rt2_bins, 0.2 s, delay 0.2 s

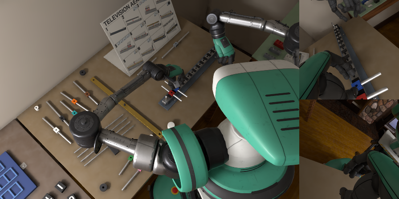R 464 -193 916, -3 0 -100, -96 -27 3, 28, tips 15 25 124, 24 68 125, 6 68 125, -10 40 66, -22 39 60. L 430 49 889, -11 -12 -99, -48 87 -5, 23, tips 15 -28 124, 24 -65 125, 7 -66 125, -10 -42 57, -22 -41 51. Base. Camera -100 360 1835, 46 -16 -87, -33 -95 0

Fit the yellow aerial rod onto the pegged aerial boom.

0 128 128 128 128 128 128 182 128 128 128 128 128 128 128 128 128 128 128 128 128 128 128 147 135 135 130 123 172 193 128 128 128 128 127 128 128 128 128 128 128 130 128 128 128 128 128 128
